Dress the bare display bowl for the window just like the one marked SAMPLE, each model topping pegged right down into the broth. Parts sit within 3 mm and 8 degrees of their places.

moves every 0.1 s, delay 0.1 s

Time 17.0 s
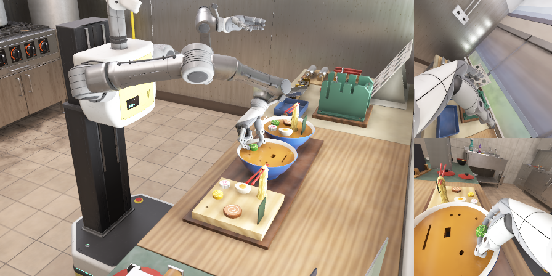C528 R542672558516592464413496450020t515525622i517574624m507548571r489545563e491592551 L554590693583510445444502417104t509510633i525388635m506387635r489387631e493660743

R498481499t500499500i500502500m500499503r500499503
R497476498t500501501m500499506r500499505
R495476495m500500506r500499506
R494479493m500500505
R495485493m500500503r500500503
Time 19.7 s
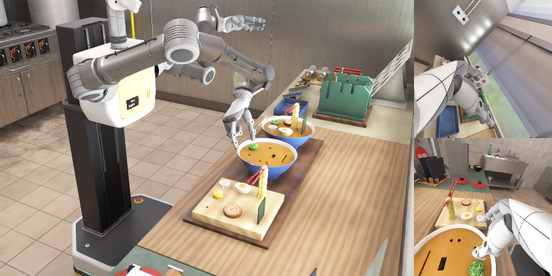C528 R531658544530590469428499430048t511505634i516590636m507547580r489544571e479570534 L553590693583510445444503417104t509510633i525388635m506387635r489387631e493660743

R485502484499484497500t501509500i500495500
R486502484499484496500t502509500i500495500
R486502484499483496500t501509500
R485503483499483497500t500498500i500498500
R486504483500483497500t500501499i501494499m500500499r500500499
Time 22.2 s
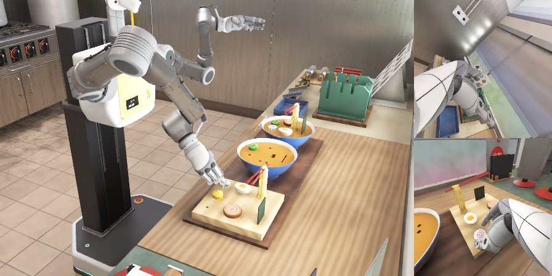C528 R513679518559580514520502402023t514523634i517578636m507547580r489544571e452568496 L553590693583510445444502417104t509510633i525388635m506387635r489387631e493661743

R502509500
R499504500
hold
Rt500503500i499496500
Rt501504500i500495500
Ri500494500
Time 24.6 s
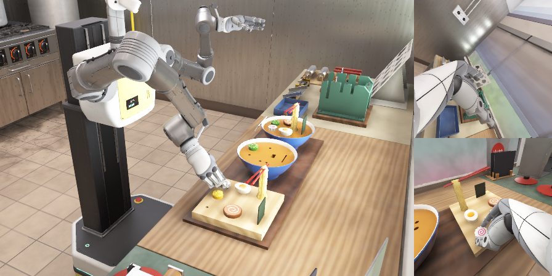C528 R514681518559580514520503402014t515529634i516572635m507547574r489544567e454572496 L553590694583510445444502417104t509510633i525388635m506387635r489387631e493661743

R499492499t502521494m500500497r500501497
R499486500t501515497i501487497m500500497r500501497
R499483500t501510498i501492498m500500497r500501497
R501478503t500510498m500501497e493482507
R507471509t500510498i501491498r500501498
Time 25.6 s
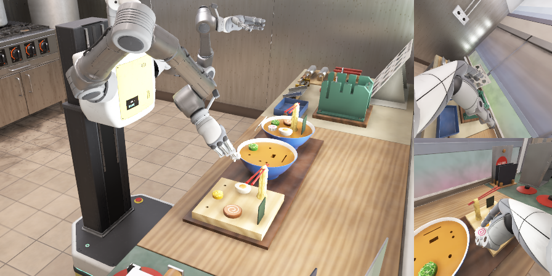C528 R524659531559580513520502402015t515529635i516573635m507548568r489547560e452556507 L553590693583510445445502417104t509510633i525388635m506387635r489387631e493661743

R525496534t501518495i503483496e525503527
R521505528t501519494i503481495
R515510520t501520494
R508511513t501520494i503480494
R504509507t500516495i502483495
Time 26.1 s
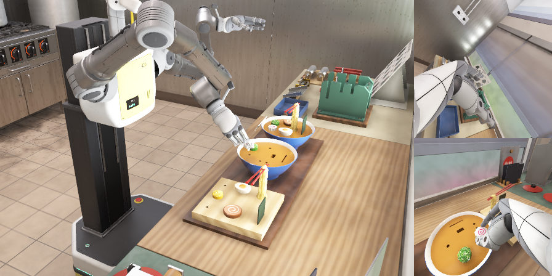C528 R536660546558580513520502402014t515530634i517573636m507548568r489547560e464557520 L554590693583510445444502417104t509510633i525388635m506387635r489387631e493660743

R502507503t499511497i501488497
R500505501t499509498i501490498
R499503500t499510498i501491498
Rt499510498
Rt499510498
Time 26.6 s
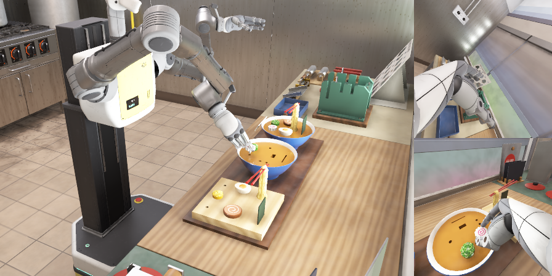C528 R537663547559580514520502402015t515529635i516573636m507548568r489547560e467560522 L554590693583510445444502417104t509510633i525388635m506387635r489387631e493660743

Rt499510498
Rt499510498
R498500500500499500500t499510498
R498501500499497499500t499510498
R498501499499496498500t499510498
R498501499499495498500t499510498
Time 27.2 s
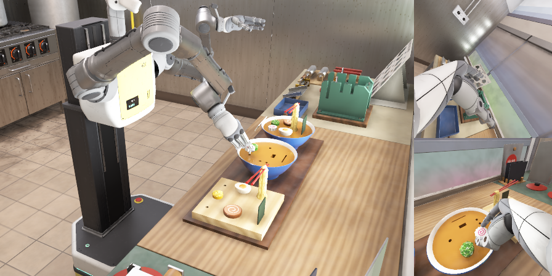C528 R537663547559579515523501403016t515529635i516573636m507548568r489547560e467560522 L554590693583510445444502417104t509510633i525388635m506387635r489387631e493660743

R498502500499496498500t499510498
R498504500t499510497
R499505500t499510497
R499504500t499510498
R499502500t498510498
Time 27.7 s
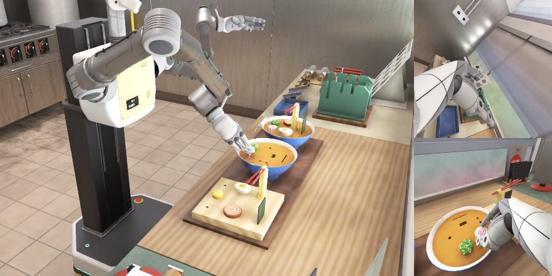C528 R536665548560578516527500404015t515529634i516573636m507548568r489547560e468562521 L554590693583510445444502417104t509510633i525388635m506387635r489387631e493660743

Rt498510498
Rt498510498
Rt498510498
Rt498510498
R499501499t498510498
R499503499t498510497i502490498
R499505499t498510497
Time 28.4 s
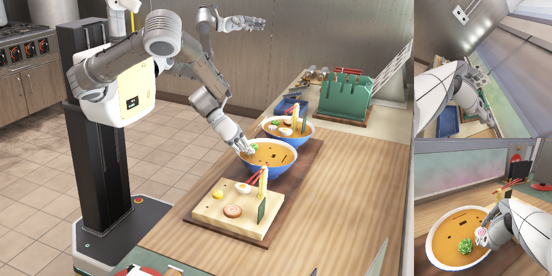C528 R537667547560578516527500404016t515529635i516573636m507548568r489547560e469563521 L553590693583510445444502417104t509510633i525388635m506387635r489387631e493660743

R499504500t498510498
R499503500t499505499i501495499
Rt500500501i499500500e503500504
Rt500499500i499501500
hold
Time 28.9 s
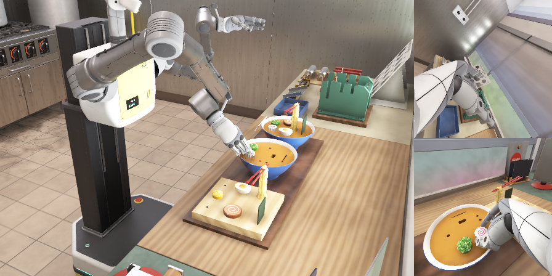C528 R537668548560578516527500404017t515527635i516574636m507548568r489547560e470564521 L554590693583510445444502417104t509510633i525388635m506387635r489387631e493660743

R498500499i500501500
Rt500499500i500501500
R498497498t499495500i500505500m500500501
R496492497t499494499m500499506r500498505
R493487491500499500500t499496499i500502499
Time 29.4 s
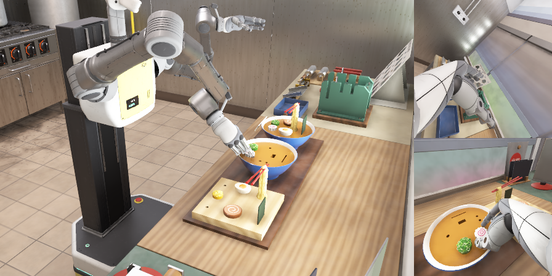C528 R536668547560578516527500404023t514524635i516578636m507548569r489547561e470563521 L554590693583510445444502417104t509510633i525388635m506387635r489387631e493660743

R489484481t500500499i500499500m500500507r500499506
R486486468501497500500t500499500i500501500m500500506r500499506
R485490457501493499500t499496500i500505500m500500505e463492463
R483495450501491499500t499492500i500508500r500499503e457496459
R483498450502491499500t499493500i500507500m500500502e451507452
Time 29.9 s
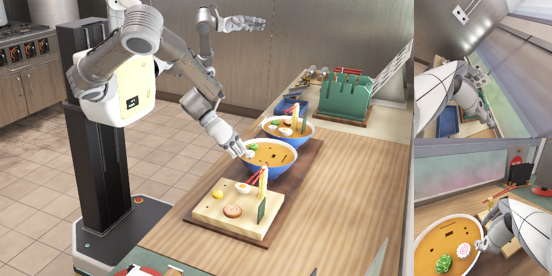C528 R530662531559578522534500406029t513520634i516582635m507547579r489544570e456558509 L553590693583510445444503417104t509510633i525388635m506387635r489387631e493661743

R484502450502492499500e445521444
R485506449502492499500i500502500e442532445
R487510449502491498500e443536452
R487514450502491498500e448538462
R488516452502492498500e454536471
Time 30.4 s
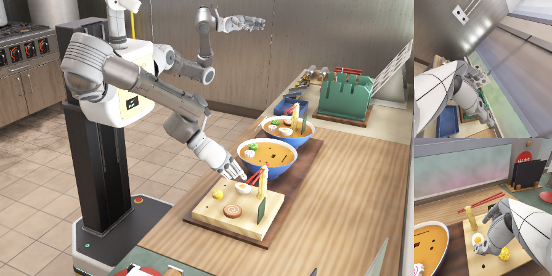C528 R524664507556576533548503412037t513514634i516588636m507547580r489544571e427569482 L553590693583510445444503417104t509510633i525388635m506387635r489387631e493661743

R490517454502493498500e465531480
R491516461501494499500e477524487
R493514470
R496510479
R497507487
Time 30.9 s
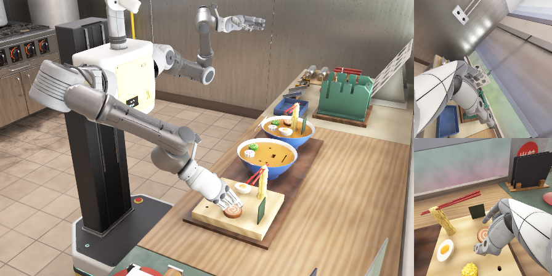C528 R518674484553575541558504419037t513514634i516588636m507547580r489544571e410583472 L553590693583510445444503417104t509510633i525388635m506387635r489387631e493661743

R498505492
R499504495
R499502498
hold
hold
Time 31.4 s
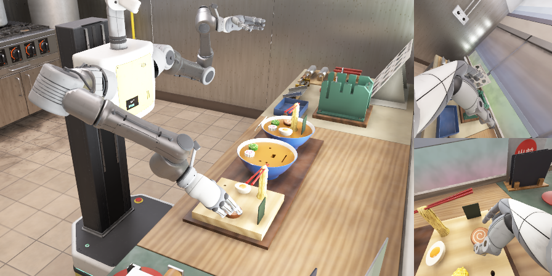C528 R518676481553575541558504418037t513514634i516588636m507547580r489544571e410585471 L553590693583510445444503417104t509510633i525388635m506387635r489387631e493661743

hold
hold
R500499500
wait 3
R500507502500500499500
R502514503
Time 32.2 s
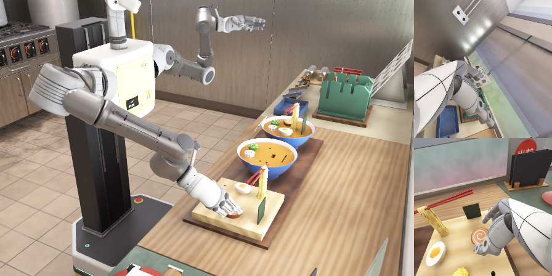C528 R518676481553575541558504418037t513514634i516588636m507547580r489544571e410585471 L553590693583510445444503417104t509510633i525388635m506387635r489387631e493661743

R502514502
R501509501
R500504501
hold
hold
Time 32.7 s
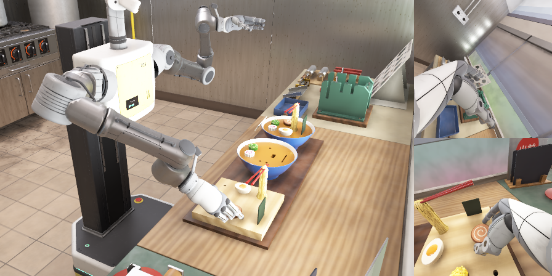C528 R519681482553574541558503418037t513514634i516588636m507547580r489544571e411590470 L553590693583510445444502417104t509510633i525388635m506387635r489387631e493661743

Rt501503500i500497500
Rt501504500i500495500
hold
Ri500495500
Ri499495500
hold
Rt500499500i500494499
Rt500503500i500495499
